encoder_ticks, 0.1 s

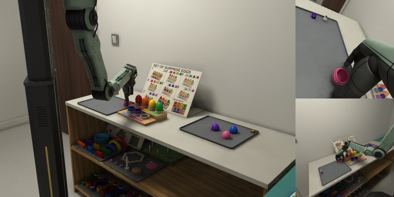R joints -55 16 86 18 -70 -30, 352 527 809, 0 0 -100, 10 99 0, 39, tips 19 16 149, 19 96 150, 8 52 90, -13 48 79. Torso joints 668. Camera 45 -1455 1468, 21 93 -31, 97 -23 -1
1419,2230,3031,2251,1251,1706,39,19,16,149,19,96,150,8,52,90,-13,48,79,668

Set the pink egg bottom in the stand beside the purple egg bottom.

1419,2228,3015,2254,1271,1699,32,19,21,149,19,91,150,8,52,90,-13,48,79,668
